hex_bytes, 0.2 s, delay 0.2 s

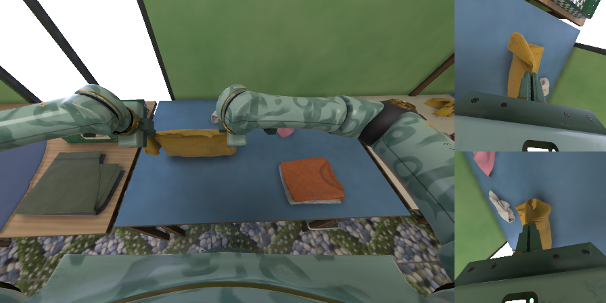R 20 366 338, -2 85 52, 3 52 -85, 2. L -245 363 334, -2 85 52, -3 -52 85, 2. Base. Head 0 54. Camera 1370, 0 81 58, 100 0 0

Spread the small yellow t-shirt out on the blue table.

7FE96885B78F7FA804FFF80969385F8898057FEFFF800800800800800
